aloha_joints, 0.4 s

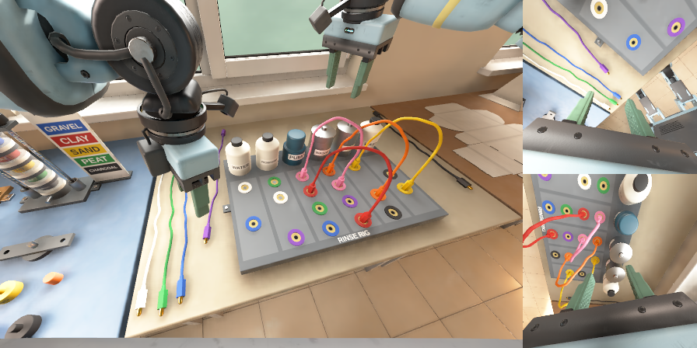R joints 147 20 -92 61 -83 106 -87, 636 -183 277, 10 -12 -99, 80 60 0, 56. L joints 154 30 -100 116 -60 91 32, 395 116 194, -10 12 -99, -77 -64 0, 56. Torso joints 297. Base. Head 0 48. Camera 226 0 436, 67 0 -74, 0 -100 0
[2.692, 0.517, -1.752, 2.019, -1.039, 1.596, 0.558, 0.51, 2.560, 0.346, -1.608, 1.063, -1.451, 1.844, -1.516, 0.51, 0.297, 0.000, 0.000, 0.000, 0.001, 0.837]

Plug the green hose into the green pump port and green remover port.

[2.691, 0.514, -1.752, 2.015, -1.039, 1.597, 0.556, 0.51, 2.558, 0.347, -1.608, 1.061, -1.451, 1.843, -1.518, 0.51, 0.297, 0.002, -0.006, 0.036, 0.002, 0.835]
